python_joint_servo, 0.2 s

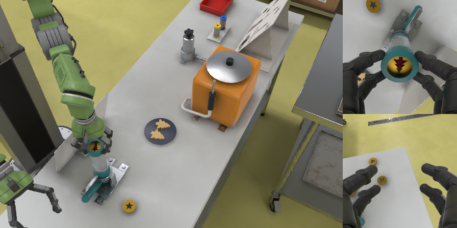R joints 14 -13 76 62 35 -86 105, 668 -307 275, 79 -3 -61, -5 -100 0, 66, tips 18 -41 147, 18 41 147, -18 41 147, -18 -41 146. L joints -26 36 64 9 127 138 -167, 585 -48 235, 0 0 -100, -77 -64 0, 42, tips 18 29 146, 18 -30 146, -18 -28 146, -18 28 146. Torso joints 763. Base. Camera 1144 -365 1187, -38 48 -80, 78 62 0
right.servo_j([0.253, -0.235, 1.323, 1.078, 0.611, -1.507, 1.834])
right.gripper.move(0.066)
right.move_thumb(0.018, -0.041, 0.147)
right.move_index(0.018, 0.041, 0.147)
right.move_middle(-0.018, 0.041, 0.147)
right.move_ring(-0.018, -0.041, 0.146)
left.servo_j([-0.456, 0.620, 1.118, 0.152, 2.216, 2.415, -2.919])
left.gripper.move(0.042)
left.move_thumb(0.018, 0.029, 0.146)
left.move_index(0.018, -0.030, 0.146)
left.move_middle(-0.018, -0.028, 0.146)
left.move_ring(-0.018, 0.028, 0.146)
torso.move(0.763)
base.move(0.000, 0.000, 0.000)

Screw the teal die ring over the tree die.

right.servo_j([0.253, -0.235, 1.323, 1.078, 0.610, -1.508, 1.834])
left.servo_j([-0.456, 0.621, 1.119, 0.148, 2.217, 2.411, -2.934])
left.gripper.move(0.019)
left.move_thumb(0.018, 0.021, 0.144)
left.move_index(0.019, -0.016, 0.143)
left.move_middle(-0.017, -0.017, 0.143)
left.move_ring(-0.017, 0.018, 0.143)
